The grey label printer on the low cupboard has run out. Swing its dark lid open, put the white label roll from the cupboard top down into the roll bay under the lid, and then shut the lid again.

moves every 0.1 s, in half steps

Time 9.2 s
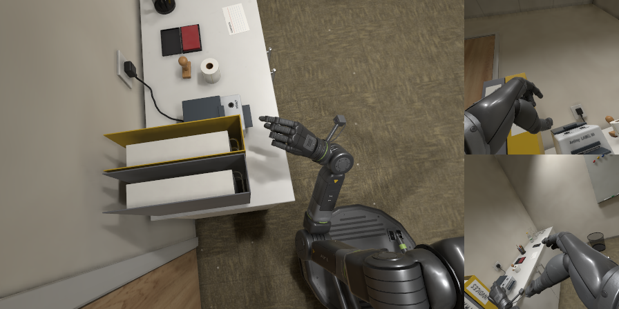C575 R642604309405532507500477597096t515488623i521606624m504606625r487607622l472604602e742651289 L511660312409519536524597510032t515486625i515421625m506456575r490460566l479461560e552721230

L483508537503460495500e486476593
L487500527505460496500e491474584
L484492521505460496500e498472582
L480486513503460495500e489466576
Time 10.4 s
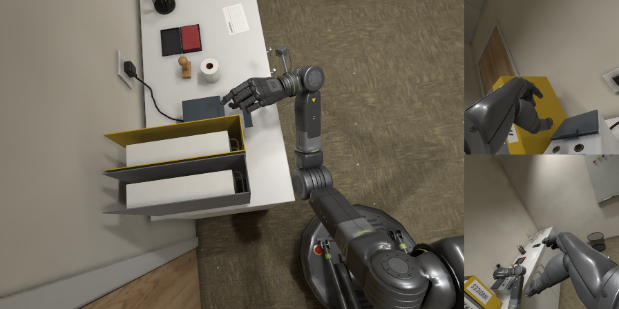C575 R642604309405531507500477597096t515488623i521606624m504606625r487607622l472604602e743651289 L487657324417544465537589526032t515486625i515421625m506456575r490460566l479461560e548696276

L478518508493478477500
L493522500495484482500
L499520497496488488500
L502514497499492494500e513494509
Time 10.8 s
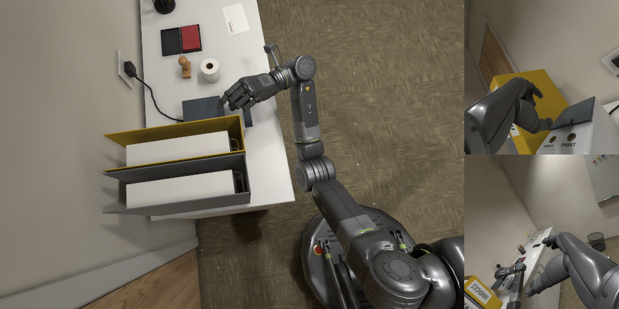C575 R642604309405532507499477597096t515488623i521606624m504606625r487607622l472604602e743651289 L486661324427551455543586527032t515486625i515421625m506456575r490460566l479461560e549690282

hold
hold
hold
hold
R499494497 L499500497
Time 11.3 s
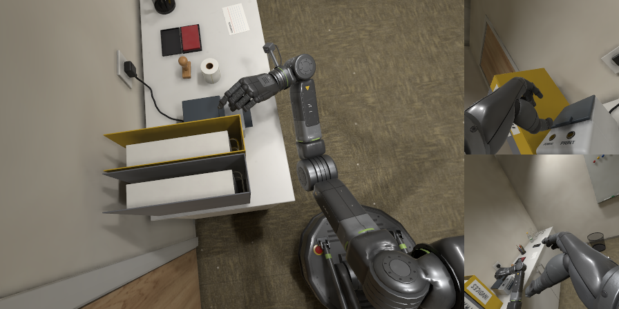C575 R642604309405532507499477597096t515488623i521606624m504606625r487607622l472604602e743651289 L486662324427551454543586528032t515486625i515421625m506456575r490460566l479461560e550689282

R499486494e497492498 L499502497e503488495
R500476493e497484493 Le505476492
R500466493e499476487 Le508462488
R500464496e498472484 Le509456487
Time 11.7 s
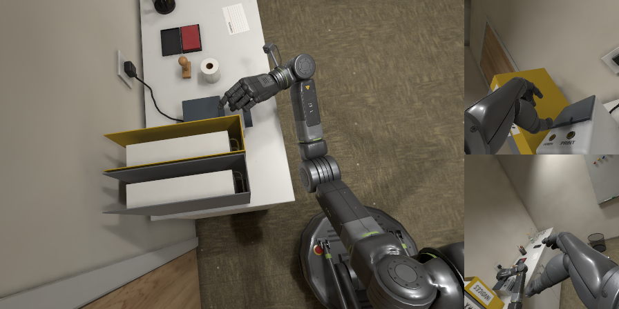C575 R642599308405531507499476597096t515488623i521606624m504606625r487607622l472604602e742648289 L486662324427551454543586528032t515486625i515421625m506456575r490460566l479461560e551686281

R499460497e499468483 Le509448487
R498460499e497468482 Le509444487
R498462499e496470483 Le508444488
R499468502e497474486 L498498499e507450493
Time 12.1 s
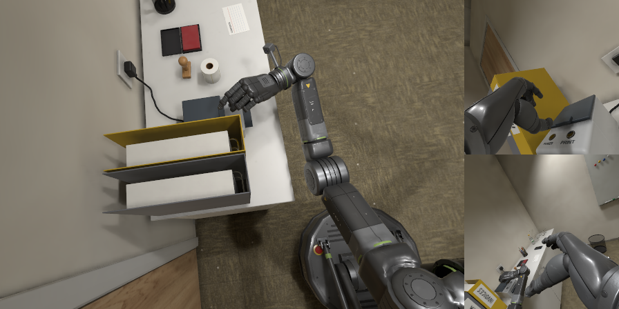C575 R642591308405531507499476597096t515488623i521606624m504606625r487607622l472604602e742641285 L486662324427551454543586528032t515486625i515421625m506456575r490460566l479461560e552675278

R499476502e497482491 Le505460496
R498484503e496490495 L500496500e504472498
R499492502e496498500 L501496498e501484498
hold
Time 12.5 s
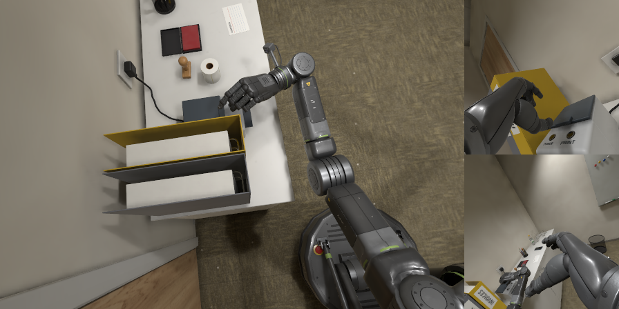C575 R642589309405532507499477597096t515488623i521606624m504606625r487607622l472604602e741638284 L486662324427551454543586528032t515486625i515421625m506456575r490460566l479461560e553669277

hold
hold
L493518500499516502500
L487538501497530505500
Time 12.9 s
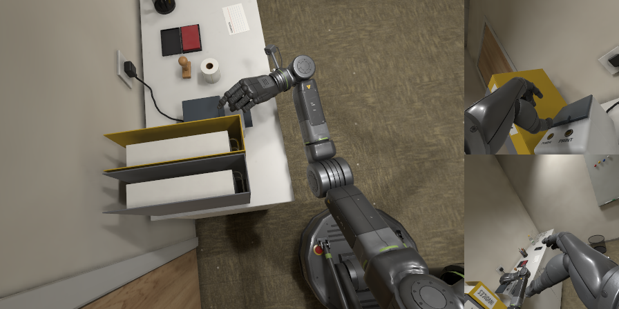C575 R642589309405531507499477597096t515488623i521606624m504606625r487607622l472604602e741638284 L485665325424551459544586524032t515486625i515421625m506456575r490460566l479461560e553671276

L488544500497526505500
L492530497
L492522497
L489522495
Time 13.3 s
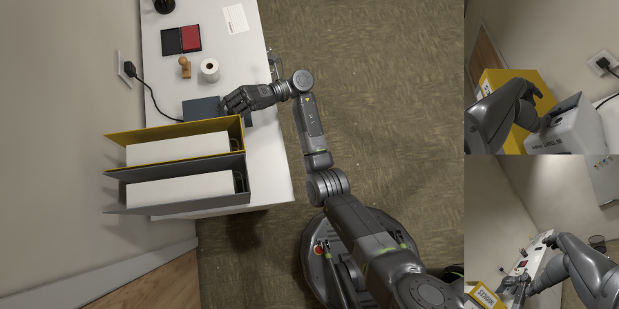C575 R642589309405531507500476597096t515488623i521606624m504606625r487607622l472604602e741638284 L484670325420549465544587520025t515479624i515421625m506456575r490460566l479461560e553678270

L482518491497500501500t500506500
R496498500 L480516490496500502500t500510501
L484514492495498508500t499513501
L487514494491498513500t499515501
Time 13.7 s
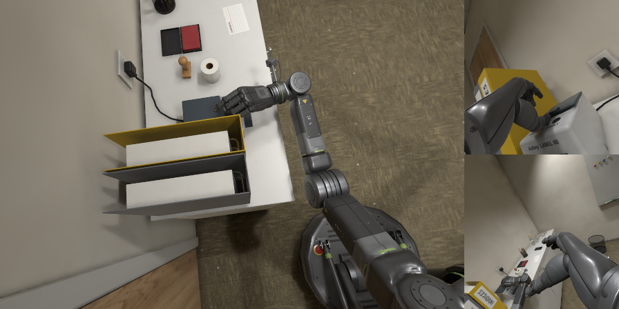C575 R643589309405531507500477597096t515488623i521606624m504606625r487607622l472604602e741638284 L482670325418545464541589519024t515477624i515421625m506456575r490460566l479461560e552678270

L489516495490498520500t500517501
L489518495489498521500t501518500
L489520495488498523500t502519500
L490520494486498522500t503520500
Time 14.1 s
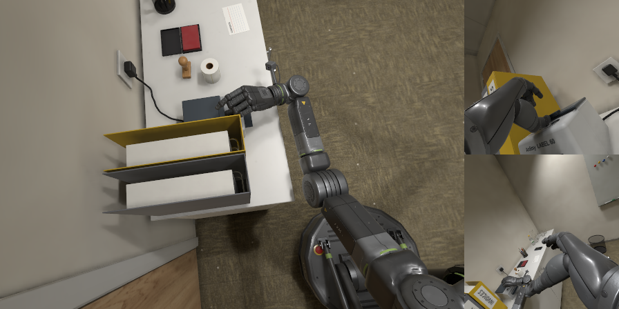C575 R643589309405531507500477597096t515488623i521606624m504606625r487607622l472604602e741638284 L483669325413532462529595514026t513479624i515421625m506456575r490460566l479461560e550677270

L490524494486498522500t504521500
L490524494486498522500t504522499
L487524491489498517500t504523499
Lt505524498
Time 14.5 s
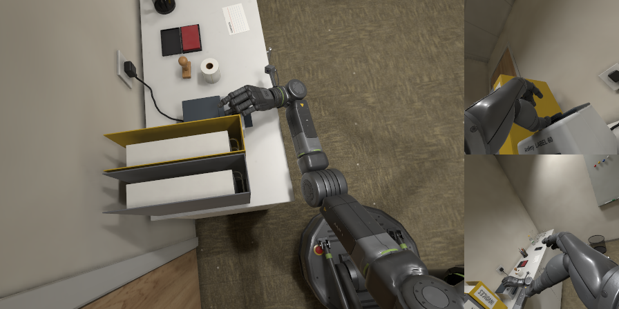C575 R643589309405531507500476597096t515488623i521606624m504606625r487607622l472604602e740638284 L484668326410521461518598510028t513481625i515421625m506456575r490460566l479461560e549676270

L483528489494498506500
Lt506524497
Lt506527498
Lt506530498
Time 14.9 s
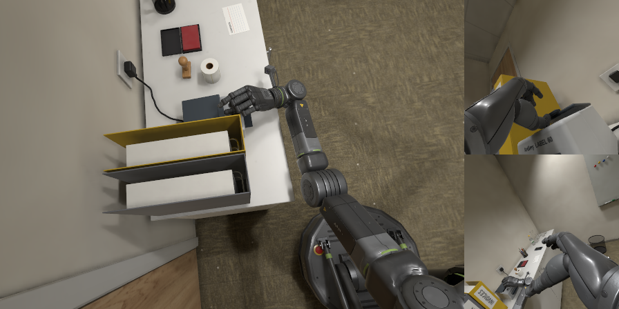C575 R643589309405531507500476597096t515488623i521606624m504606625r487607622l472604602e740638285 L484668325410520461517598510024t514477624i515421625m506456575r490460566l479461560e549676270

Lt506531498
hold
Lt507530498
Lt507529498
Lt508528498
Lt508526498
Lt509525499
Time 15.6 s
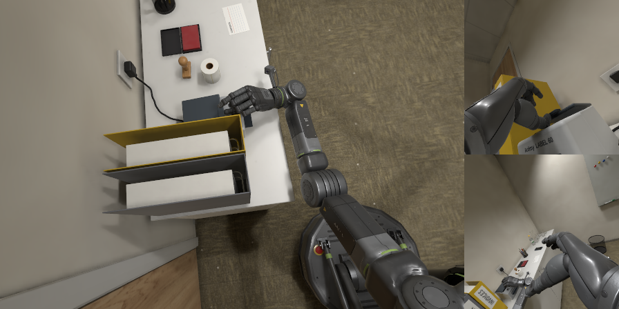C575 R643589309405531507500476597096t515488623i521606624m504606625r487607622l472604602e740638285 L484668325410520460517598510023t515477623i515421625m506456575r490460566l479461560e549676270

Lt508523499
Lt508522499
L487514494t507523499
L494492494497496501500
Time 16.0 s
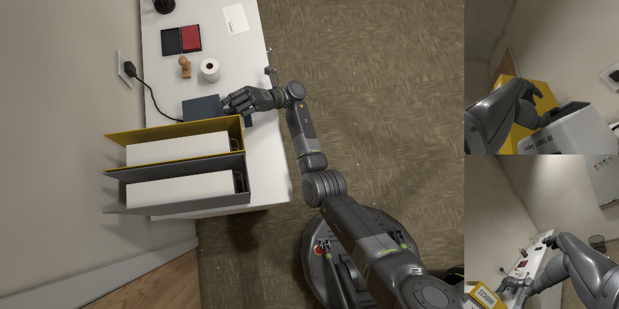C575 R643589309405531507499476597096t515488623i521606624m504606625r487607622l472604602e740638285 L483668325410520460518598509021t517474622i515421625m506456575r490460566l479461560e549677270

L496474495498496499500
L494464494500498496500t505520500
R501498498 L487456494502500494500t504512499
L481446493505500492500t502503499
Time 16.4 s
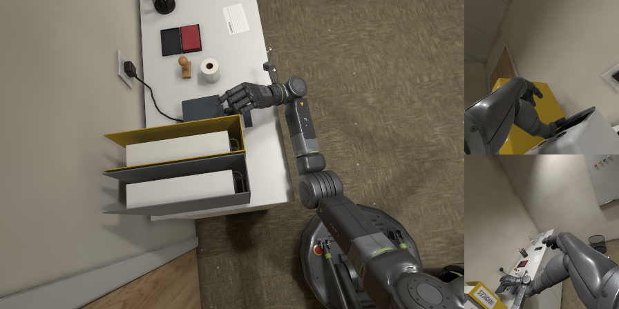C575 R642589310405532507499477597096t515488623i521606624m504606625r487607622l472604602e741638284 L482662325412524459522597509045t520498622i515421625m506456575r490460566l479461560e548678269

L472438492508500488500t500498500
L458436487508498484500t501496501
L445438486508498484500t501495501
L434440484508500484500t500495501
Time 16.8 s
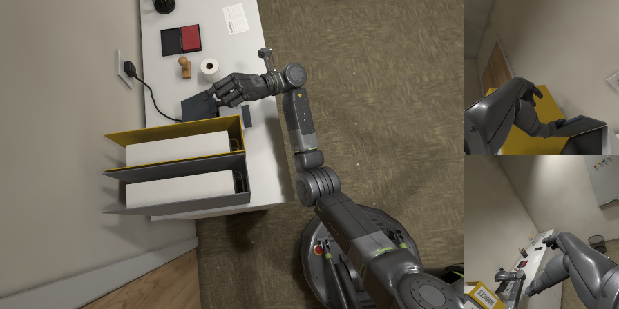C575 R642589309405531507500476597096t515488623i521606624m504606625r487607622l472604602e741638284 L476650323415535461532594515041t519494622i515421625m506456575r490460566l479461560e545674271

R497500498 L427448484509500482500t500496500
L419456481509500482500t500497500
L418462483507500485500t499496500
L420472484505500489500t498497501
